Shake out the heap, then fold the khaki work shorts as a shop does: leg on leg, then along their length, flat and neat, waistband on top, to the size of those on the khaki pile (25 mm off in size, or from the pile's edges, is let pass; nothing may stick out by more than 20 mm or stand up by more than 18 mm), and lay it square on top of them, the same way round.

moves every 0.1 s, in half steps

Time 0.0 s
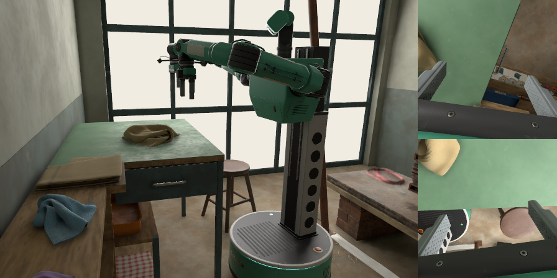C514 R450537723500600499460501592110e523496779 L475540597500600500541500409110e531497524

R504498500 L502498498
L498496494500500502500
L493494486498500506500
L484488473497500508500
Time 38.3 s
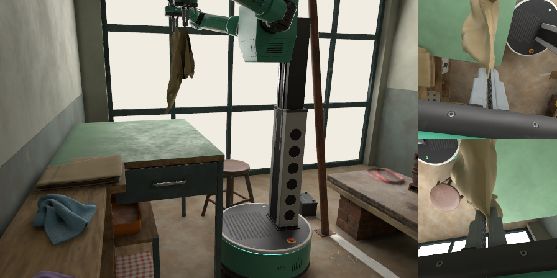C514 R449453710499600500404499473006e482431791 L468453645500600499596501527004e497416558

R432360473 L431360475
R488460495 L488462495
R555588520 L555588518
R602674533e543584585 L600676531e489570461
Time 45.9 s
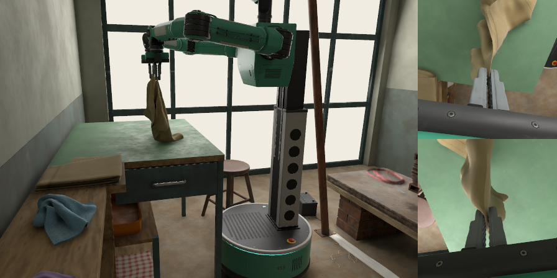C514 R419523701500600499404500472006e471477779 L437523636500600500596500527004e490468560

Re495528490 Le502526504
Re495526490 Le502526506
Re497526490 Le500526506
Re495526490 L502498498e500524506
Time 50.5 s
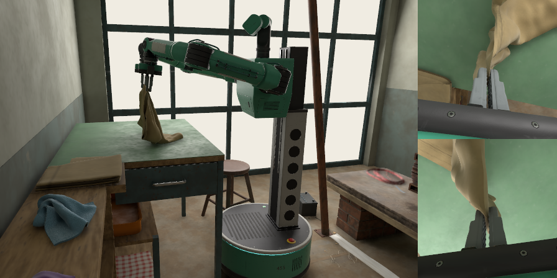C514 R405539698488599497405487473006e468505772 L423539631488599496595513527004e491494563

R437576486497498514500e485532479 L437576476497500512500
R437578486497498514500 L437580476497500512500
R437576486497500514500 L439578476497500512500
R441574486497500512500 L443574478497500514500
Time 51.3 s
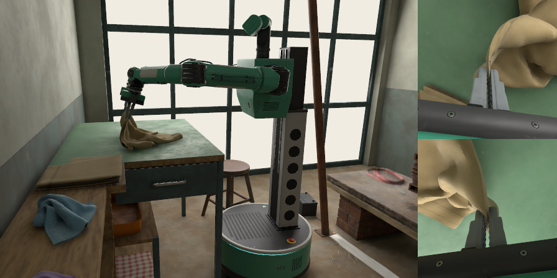C514 R379572692471595492408470474006e463520763 L398572623472596492592530526004e486512567

R451576485497500514500 L449578485497500514500
R453574485497500512500 L453574485497500512500
R459564485497500512500 L459566487497500512500
R471548490497500514500 L470548492497500514500
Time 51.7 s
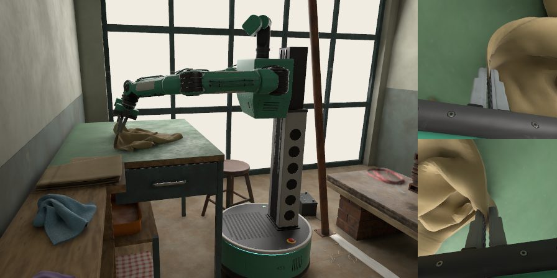C514 R369587690463592490411462475006e461529756 L388588620464593490589538525004e484521572

R480530493497500512500 L480530493497500512500
R492512495497500508500 L492512497497500508500
L500502500500500504500
hold
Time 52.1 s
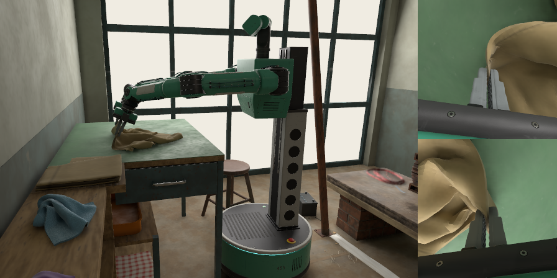C514 R367590689459590489413457475006e461532756 L386590619459591489587542525004e484524573

L502498498
hold
hold
R502498500
R502498502
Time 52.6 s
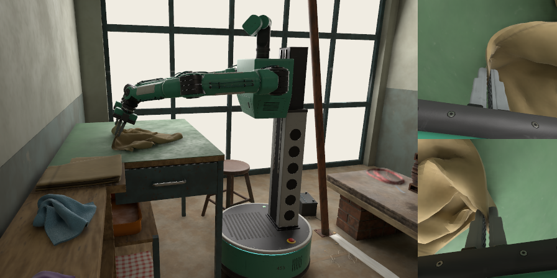C514 R367591689459591489413457476006e461532756 L386591619459591489587542525004e484524573

hold
hold
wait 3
R504498498500500500540 L502498498500500500540
R504498498500500500540 L502498498500500500540
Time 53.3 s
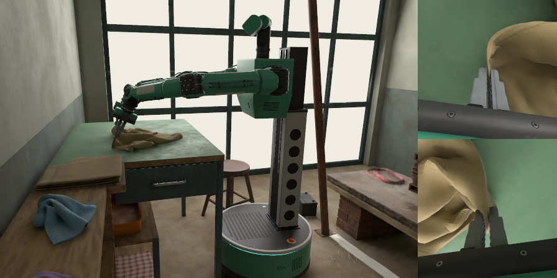C514 R367591689459591489413458476017e461532756 L386591619459591489587542525004e484524573

R502498500500500500540 L504498500500500500540
R502496500500500500521 L504496500500500500536
hold
hold
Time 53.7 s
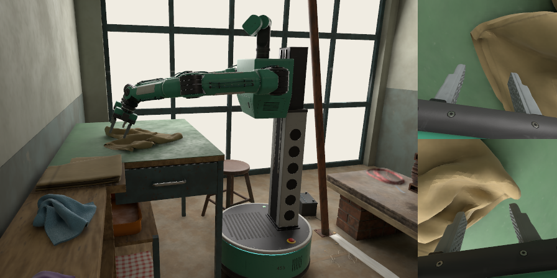C514 R367591689459591489413458476060e461532756 L386590619460591489587542525060e484524573

hold
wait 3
R504490500502498498500 L506490500502498498500
R508472503505494492500 L510474503503494492500
R512450507505490486500 L516454505503492486500
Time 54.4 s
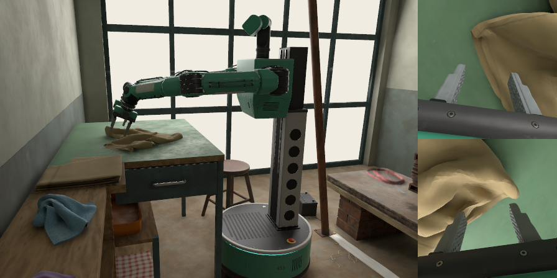C514 R368587690463592489412462472060e461531755 L387587620463592489588538528060e484523573

R515430513505490484500e491462485 L523434510505492484500
R517426515505492484500e495460490 L529426512505490484500e497460512
R517432517505492484500e497468488 L533430514505490484500
R519450519505488486506e495476490 L539444521505488486506
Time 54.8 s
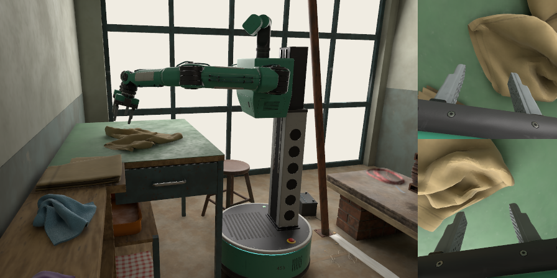C514 R371573693475596490411473465060e460523755 L393573623475596490590527535063e483515575

R519470523507484486500 L546464525507486486500
R518480529509482487500 L558472530507482486500
R522484534509482489500 L572474537507482488500
R526486536507482488500 L585476544507482488500
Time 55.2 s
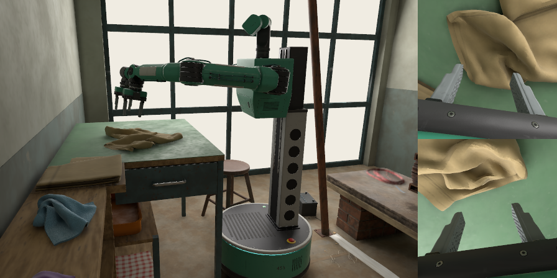C514 R375569700485599493414483452066e461520756 L406567630484598493586517548066e484511573

R525488540507482488500 L593480550507482486500
R524488538509482487500 L597482554509480487500
R524490538509482487500 L596484556509480487500
R522492534509482489500 L595488554507482486500
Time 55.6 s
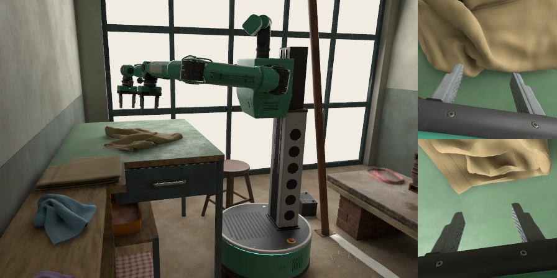C514 R379568708495600497421494440066e462518759 L426564642494600497580506560066e486509570

R520494531507482488500 L589492554507482486500
R518498527507482490504 L583498554507480490504
R517502523504480494500 L579506551504480494500
R517506519502480498500 L577512553502480498500
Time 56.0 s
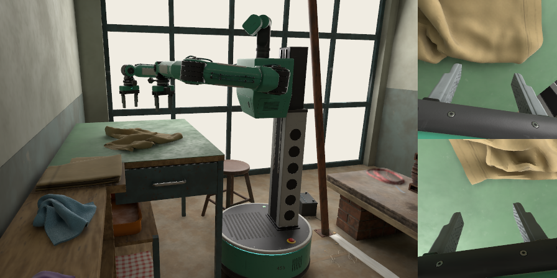C514 R382568714500600500430500429070e462518762 L443564653500600500570500571070e485509570

R517508519500480500500 L576520557500480500500
R515512517500480500500 L576528559500482500500e490504527
R515514515500480500500 L574532557500482500500
R513514513500480500500 L567532551500480498500
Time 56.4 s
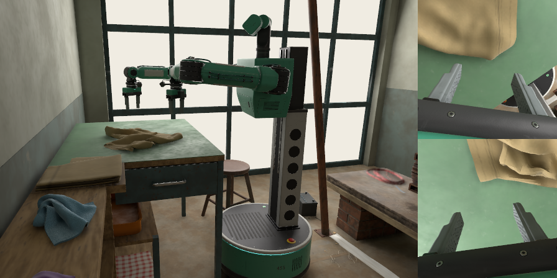C514 R385571718500600500441500419070e464520767 L458571666500600499560501580070e483510576

R511514511500482500500 L559530546502480498500
R509510509500482500500e502502506 L546524535502480500500
R508506505500480500500 L532516524500480500500
R506502502500484500500 L519508513500484500500
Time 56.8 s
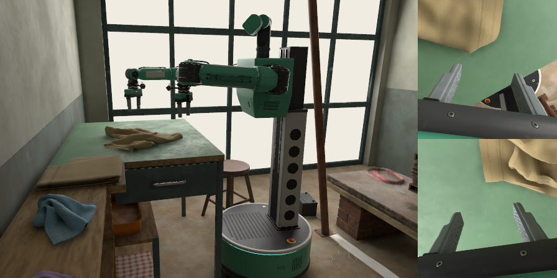C514 R386573719500600500453500412070e466520770 L466576673500600500547500588070e482512581

hold
R502498498 L504500500
hold
hold
hold
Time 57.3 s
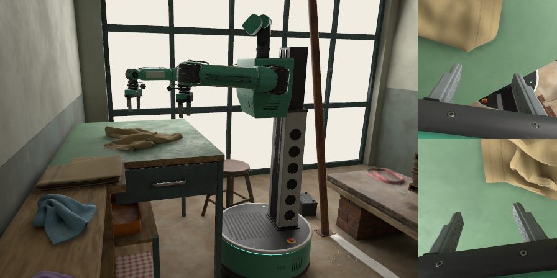C514 R386574719500600500454500411070e466520770 L467576673500600500546500589070e482513582

R506510494500500500486
R511524491500502500500
R515544485500504500500
R517560479500504500500
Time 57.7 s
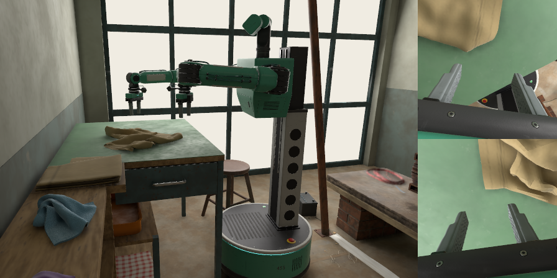C514 R388581717500600500453500412056e466523770 L467576673500600500546500589070e482513582

R522572477500504500500
R520572477e499530492
R517564483500504502500
R513554487
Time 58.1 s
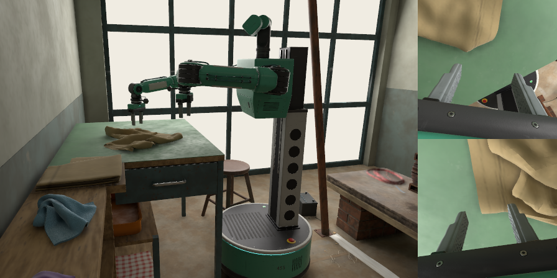C514 R391596713500600500450500413056e466529770 L467576673500600500546500589070e482513582

R509542493500502500500
R504534496 L502498498
R502528498
R502524498
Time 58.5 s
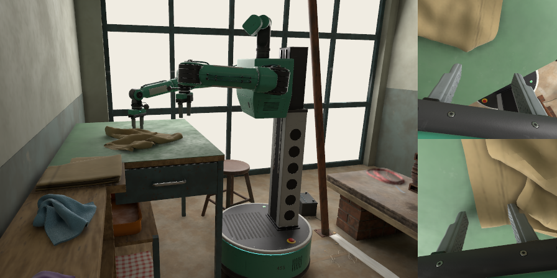C514 R392603713500600500450500414056e466534769 L467576673500600500546500589070e482513582

R502516498
R504512500
hold
hold
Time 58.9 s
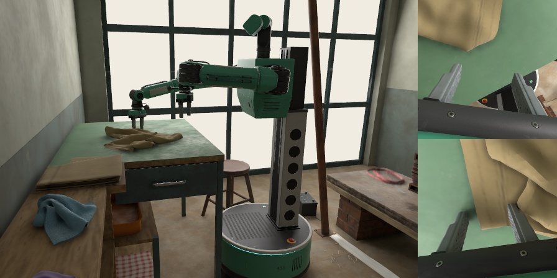C514 R392604713499600499450499414056e466535769 L467576673500600500546500589070e482513582

R502512500502500498489
hold
R504512500
hold
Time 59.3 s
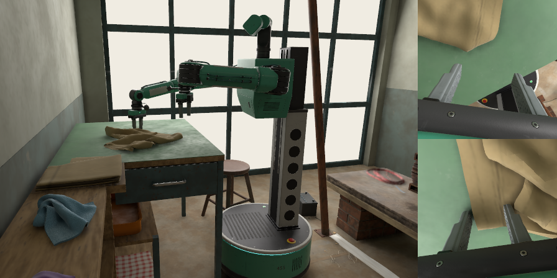C514 R391604712499600498450498414045e466535769 L467576673500600500546500589070e482513582

R506512502504500498488
hold
hold
hold
R506512504502500498490
